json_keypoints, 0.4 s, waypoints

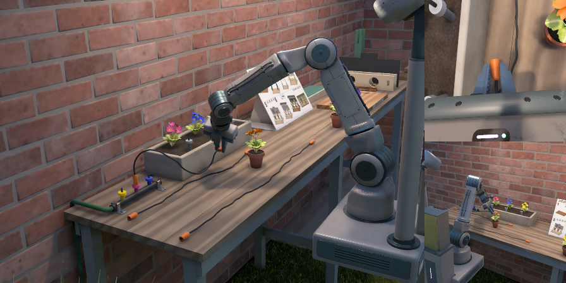R 589 40 85, 29 -44 -85, -95 -17 -24, 15. Base. Camera -313 1516 681, 51 -80 -31, -85 -52 -4
{"arm": {"points": [553.5, 92.7, 187.5, 605.3, 43.4, 89.6, 572.2, 37.3, 81.3]}, "base": [0.0, 0.0, 0.000]}

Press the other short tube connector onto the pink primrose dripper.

{"arm": {"points": [542.2, 112.4, 234.1, 593.9, 78.1, 130.9, 576.2, 82.4, 122.6]}}
